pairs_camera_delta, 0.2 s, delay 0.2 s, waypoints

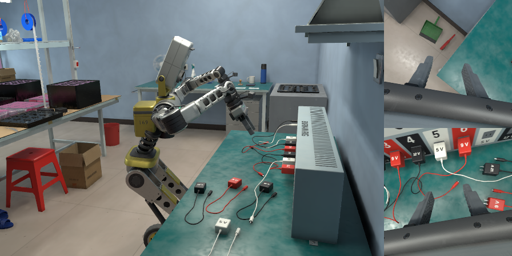R 258 8 1433, 55 83 10, -24 27 -93, 54. L 283 -183 2110, 56 77 31, 16 26 -95, 54. Base. Camera 605, -3 -96 -27

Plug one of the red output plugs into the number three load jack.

R: position x=+0 y=+0 z=+0 rotation rx=+0.1 ry=+0.0 rz=-0.1 | L: position x=+0 y=+0 z=+0 rotation rx=+0.1 ry=-0.2 rz=+0.3 | base forward=+0 left=+0 turn_left=+1.4
